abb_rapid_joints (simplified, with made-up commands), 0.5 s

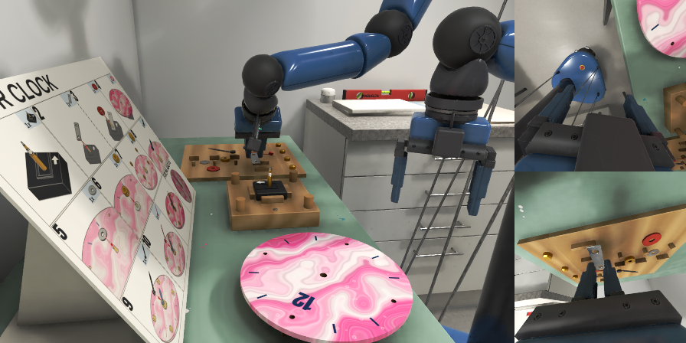R joints -27 25 58 -32 -98 113, 533 -119 902, 3 -57 -82, 100 6 0, 17. L joints -2 -25 126 0 -102 66, 281 209 930, 0 0 -100, 90 -43 0, 94. Torso joints 807. Base. Camera 574 682 1157, -6 -93 -36, -100 6 1
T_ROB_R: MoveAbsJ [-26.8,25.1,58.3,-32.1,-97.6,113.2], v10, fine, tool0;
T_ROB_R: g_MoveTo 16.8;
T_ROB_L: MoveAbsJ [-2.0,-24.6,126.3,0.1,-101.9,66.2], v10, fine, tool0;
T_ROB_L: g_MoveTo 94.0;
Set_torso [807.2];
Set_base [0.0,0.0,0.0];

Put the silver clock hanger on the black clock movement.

T_ROB_R: MoveAbsJ [-34.5,16.1,81.4,-34.4,-91.8,79.5], v200, fine, tool0;
T_ROB_R: g_MoveTo 7.0;
T_ROB_L: MoveAbsJ [-2.0,-24.5,126.2,0.0,-101.9,66.3], v10, fine, tool0;
Set_base [0.1,0.1,0.0];
